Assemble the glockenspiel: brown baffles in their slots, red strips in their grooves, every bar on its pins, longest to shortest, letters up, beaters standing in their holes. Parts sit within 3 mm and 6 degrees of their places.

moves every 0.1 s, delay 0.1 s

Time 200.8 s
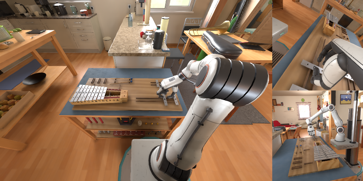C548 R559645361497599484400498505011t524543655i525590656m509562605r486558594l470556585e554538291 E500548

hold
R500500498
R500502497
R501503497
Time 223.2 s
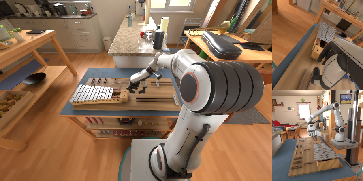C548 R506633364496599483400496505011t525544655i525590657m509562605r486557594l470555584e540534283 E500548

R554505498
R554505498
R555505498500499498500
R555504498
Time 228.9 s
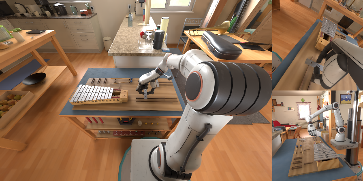C548 R516634363499599484400500505006t525547655i525584657m509564589r486561580l469559572e542533282 E500548

R449489502
R449490501
R449492501
R449493502
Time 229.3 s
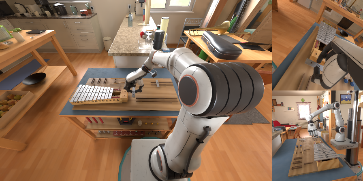C548 R494630364500599484400500505006t525547655i525584657m509564589r486561580l469559572e538533282 E500548

R449495503
R451498502500500501500
R454499501
R464501501501500502500
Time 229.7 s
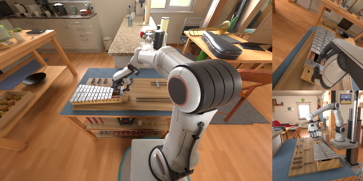C548 R472628365500599483400501504006t525547655i525584657m509564589r486561580l469559572e533535285 E500548

R478504501
R490504501
hold
hold
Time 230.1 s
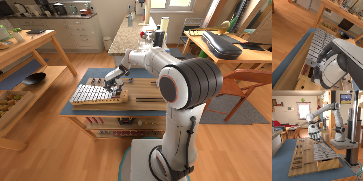C548 R460630366500599483400500504006t525547655i525584657m509564589r486561580l469559572e529536289 E500548

hold
hold
hold
hold
R502499499
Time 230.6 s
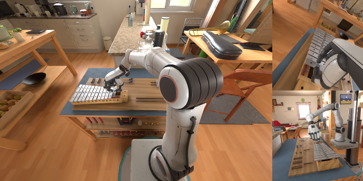C548 R460630366498599484400499504006t525547655i525584657m509564589r486561580l469559572e529536288 E500548

hold
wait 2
R500500499
R499501499501500500500
R498502499
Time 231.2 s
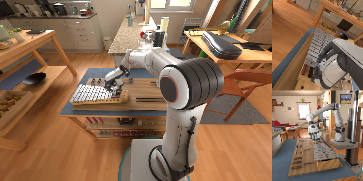C548 R460630366498599484400499504006t525547655i525584657m509564589r486561580l469559572e529536288 E500548

R498501498501499499500
R499502498
R500502499
R501503500
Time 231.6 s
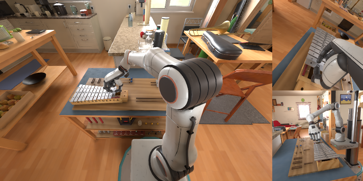C548 R459631366500599485400500503006t525547655i525584657m509564589r486561580l469559572e529536288 E500548

R501503499
R502504499
R501504499
R501504500
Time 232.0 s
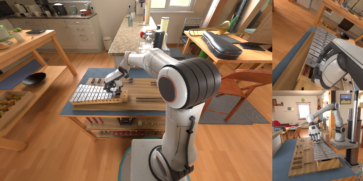C548 R459633366500599485400500503006t525547655i525584657m509564589r486561580l469559572e529536289 E500548

R501503500
R501502499
R501499499
hold
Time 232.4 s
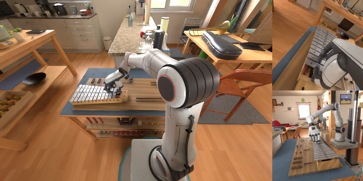C548 R459635366499599485400500503006t525547655i526584656m509564589r486561580l469559572e529536289 E500548

hold
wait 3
Rt500507497i501494497
Rt500501500i500499500
Rt500499500i500501500
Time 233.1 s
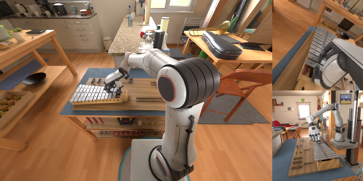C548 R459635366500599485400500503006t524547655i525584656m509564589r486561580l469559572e529536289 E500548

Rt500498500i500502500
Rt500497500i500503500
Rt500496500i499504500
Ri499504500
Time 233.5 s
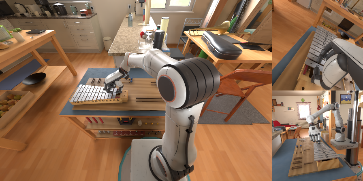C548 R459635366500599485400500503009t524545655i525586656m509564589r486561580l469559572e529536289 E500548

hold
Ri500502500
hold
R501497499
R501493499i500499500r501500500l499500500
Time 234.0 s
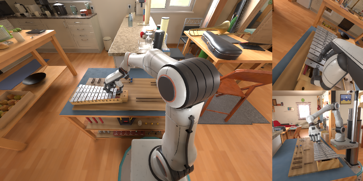C548 R459634366500599485400500503013t524542655i525590656m509564589r486561580l469559572e529536289 E500548

R505489502t500501500i500500501m500499505r501499502l499499502
R515486506m500499508r501497508l500497508
R527487512m500499508r499498506l501498505
R539491518m500500509r500496506l502497505
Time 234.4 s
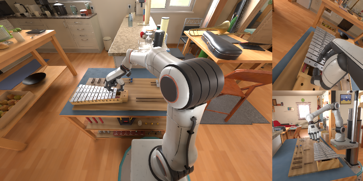C548 R464630368500599486400500503012t524543655i525590657m509563595r487559585l468557577e530536288 E500548

R546496521i500500499m500499508r499497505l502498504
R549501522499500500500m500499507
R549505522m500500503r500500503
R549507522m500500502r500501502l500500502
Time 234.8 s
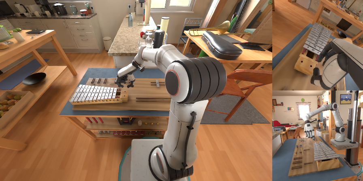C548 R483629377498599485400499504011t524543655i525590656m509562604r486556591l470554582e534537292 E500548

R549509522i500499500r500501502l500501502
R548511522r500501502
R547512522500500499500l500501501
R548511522r500500501
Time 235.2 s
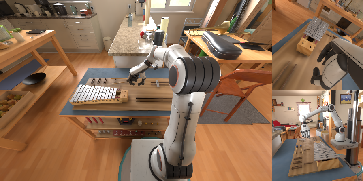C548 R504633387498599485400499504011t524543655i525590656m509562605r486557593l470555584e539540300 E500548

R548511521
R548512521
R547512521
R548511522500500500500
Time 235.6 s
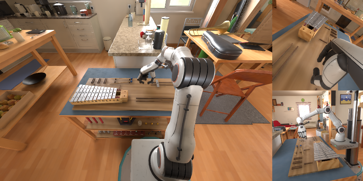C548 R525639392498599485400499504011t524543655i525590656m509562605r486557594l469555584e545547306 E500548

R547511521
R544511520
R538509518
R529507513
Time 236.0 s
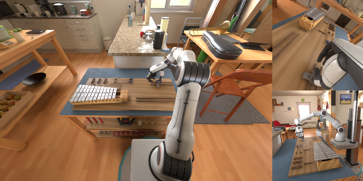C548 R545644401497599484400498504011t524543655i525590656m509562605r486557594l469555584e554557316 E500548

R518504508
R507502503
R501500500500500499500
hold
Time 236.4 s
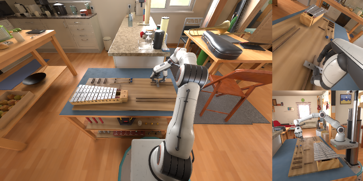C548 R552646404498599484400498504011t524543655i525590656m509562605r486557594l469555584e558562321 E500548

hold
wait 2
R499499499
hold
R499499499
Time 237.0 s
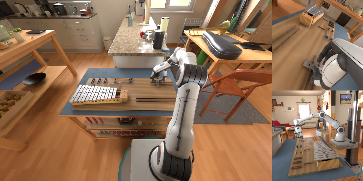C548 R552645404498599484400499504011t524543655i525590656m509562605r486557594l469555584e558562321 E500548

hold
hold
hold
R501500498500501500500
R502502497
